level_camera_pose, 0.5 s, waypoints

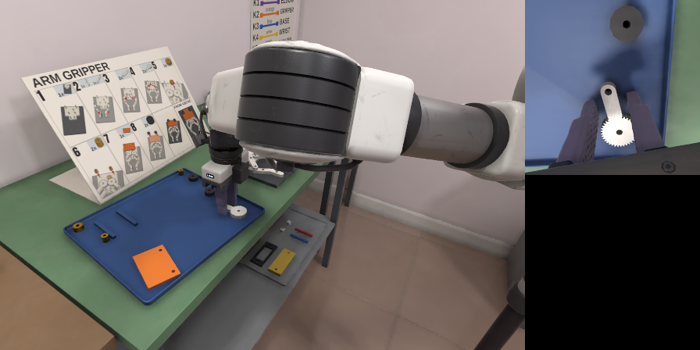R -63 449 584, 0 100 0, 47 0 88, 30. Base. Camera 467, 2 53 85, 100 -4 0
R484612396500600500547500588030 B500500500

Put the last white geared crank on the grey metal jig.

R484613396500600500547500588000
